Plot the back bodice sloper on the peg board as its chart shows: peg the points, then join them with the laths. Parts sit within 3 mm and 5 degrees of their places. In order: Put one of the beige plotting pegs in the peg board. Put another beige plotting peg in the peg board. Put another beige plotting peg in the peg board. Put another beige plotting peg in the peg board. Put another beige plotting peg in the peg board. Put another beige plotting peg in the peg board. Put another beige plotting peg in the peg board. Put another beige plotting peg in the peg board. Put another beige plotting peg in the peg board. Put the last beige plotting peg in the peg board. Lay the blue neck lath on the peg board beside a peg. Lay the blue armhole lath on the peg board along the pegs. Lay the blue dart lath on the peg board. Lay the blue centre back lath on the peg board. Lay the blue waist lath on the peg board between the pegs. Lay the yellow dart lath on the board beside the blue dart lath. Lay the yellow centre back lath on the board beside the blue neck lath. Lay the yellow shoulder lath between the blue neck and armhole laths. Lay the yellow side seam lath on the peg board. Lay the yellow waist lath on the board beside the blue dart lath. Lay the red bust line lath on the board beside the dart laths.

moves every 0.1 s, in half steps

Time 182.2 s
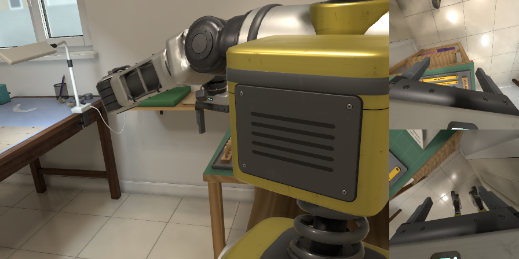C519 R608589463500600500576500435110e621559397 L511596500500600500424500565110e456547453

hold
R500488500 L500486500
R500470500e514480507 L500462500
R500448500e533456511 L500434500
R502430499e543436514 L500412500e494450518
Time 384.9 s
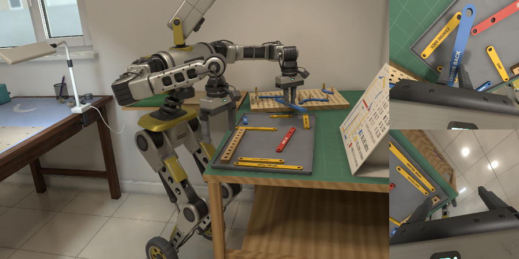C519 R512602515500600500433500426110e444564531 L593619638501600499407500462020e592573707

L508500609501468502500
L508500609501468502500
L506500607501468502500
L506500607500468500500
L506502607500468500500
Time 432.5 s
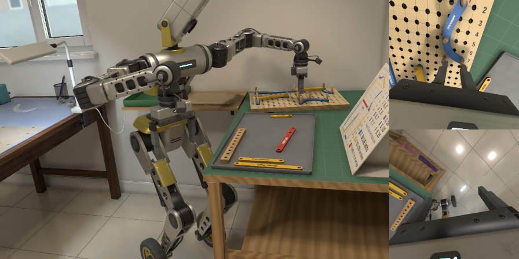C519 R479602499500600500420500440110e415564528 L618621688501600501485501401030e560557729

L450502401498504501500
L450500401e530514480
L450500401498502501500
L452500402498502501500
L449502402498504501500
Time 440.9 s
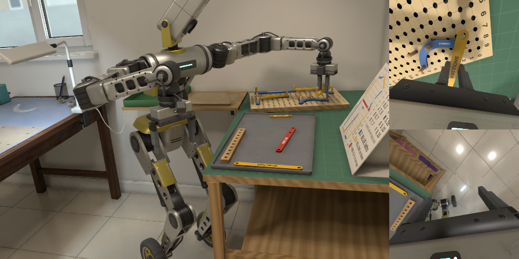C519 R479602499500600500420500440110e415564528 L644620681500600500580500439020e579562713

L555500574500482500500
L550500565500484500500
L542500553502486499500
L532502544502488499500
L522510529502492499500
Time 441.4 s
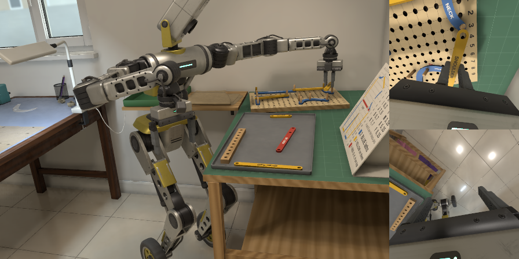C519 R479602499500600500420500440110e415564528 L656620699500600500588500452020e584566705

L513518515
L505512506
hold
hold
L500500500
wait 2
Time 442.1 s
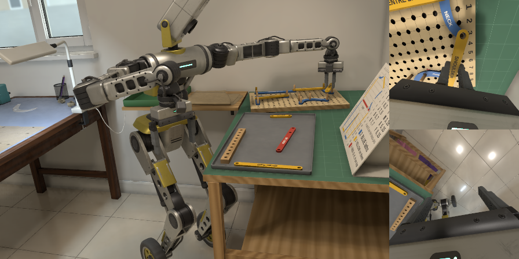C519 R479602499500600500420500440110e415564528 L658622701500600500588500453020e585567703

L500506500500498500500
L500512500
L500516500
L500518500498500501500
L500524500
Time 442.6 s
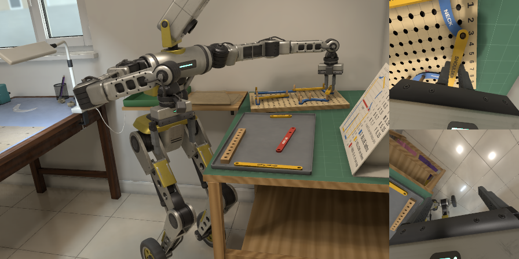C519 R479602499500600500420500440110e415564528 L658625701500600500589500454020e585568703

L500528500
L500530500
L500526500
L500516500
hold
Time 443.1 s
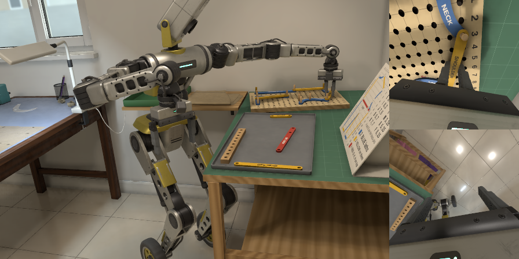C519 R479602499500600500420500440110e415564528 L657632701500600500589500454020e586569702

hold
L500502500500500500510
hold
hold
hold
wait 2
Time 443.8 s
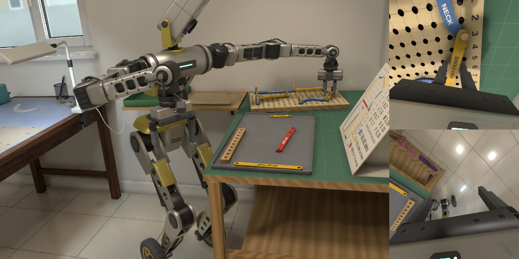C519 R479602499500600500420500440110e415564528 L657632701500600500589500454030e586569702

L500474500
L498452494
L484448472500506500500
L466456447500514500500
L452474428500518500500
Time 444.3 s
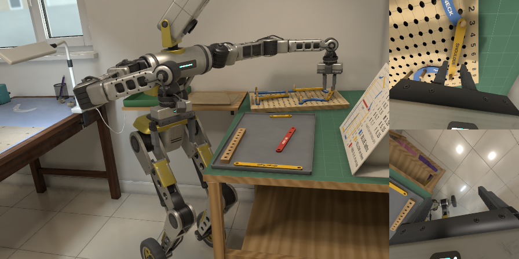C519 R479602499500600500420500440110e415564528 L654622695500600500586500449030e583565707

L444492414500520500500
L440502407500522500500
L438502408498522501500
L441500408500522503500
L441500408500522503500
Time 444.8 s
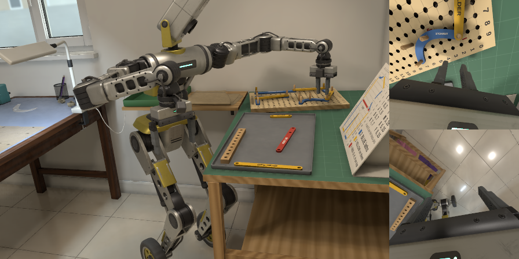C519 R479602499500600500420500440110e415564528 L638621670500600500574500433030e579562712

L441502405498522501500
L441502408498522501500
L441502408500522500500
L441500408500522500500
L441500408498522501500
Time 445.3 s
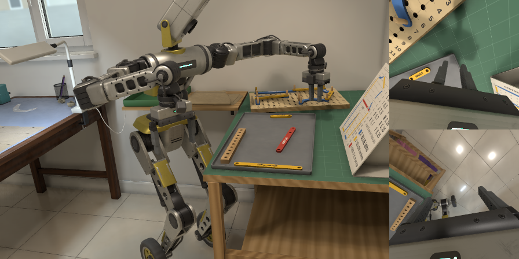C519 R479602499500600500420500440110e415564528 L622621645500600500559500419030e584566706

L441500408498522501500
L441500408500522500500e526520444
L441500408500522500500
L441500408498522501500
L441502408498522501500
